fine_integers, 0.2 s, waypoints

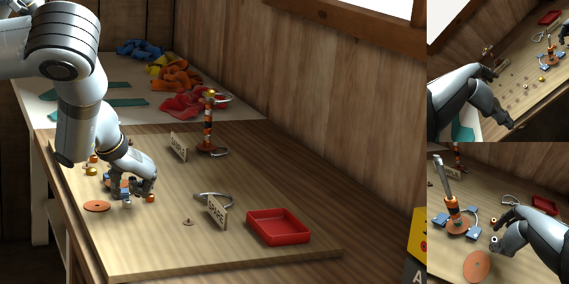R 515 -53 53, -5 34 -94, 99 -7 -8, 16, tips 17 23 124, 25 68 125, 6 44 69, -13 41 61. L 441 300 240, -1 0 -100, -99 16 1, 96, tips 17 13 122, 29 -106 123, 6 -107 125, -18 -107 121. Base. Camera 116 -1359 630, 39 87 -32, 92 -39 7
51529,-5263,5285,-20945,-19161,-2729,1570,1670,2341,12365,2538,6764,12525,560,4358,6890,-1327,4085,6141,44141,29991,24019,20297,-23892,-110,9600,1693,1270,12194,2906,-10600,12348,560,-10692,12459,-1799,-10701,12100,0,0,0

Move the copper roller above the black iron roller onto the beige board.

51762,-2790,8371,-20939,-19182,-2713,1620,1677,2393,12364,2580,6956,12526,560,4358,7390,-1327,3985,6641,44113,30035,24014,20299,-23891,-106,9600,1694,1267,12195,2906,-10600,12348,560,-10692,12459,-1799,-10701,12100,-2,2,0
